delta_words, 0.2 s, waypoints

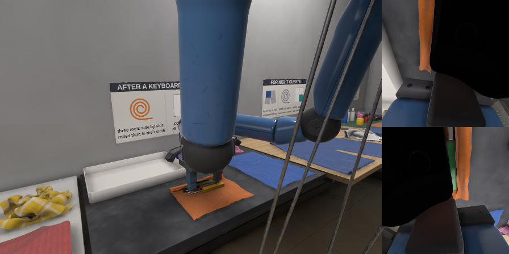R 91 352 734, 0 100 0, -51 0 86, 0. L -9 352 673, 0 100 0, 51 0 -86, 0. Base. Camera 388, -1 20 98, 100 4 0

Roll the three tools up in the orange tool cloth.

R right 2 up 6 away 1 open 36 L left 2 up 6 near 1 open 36
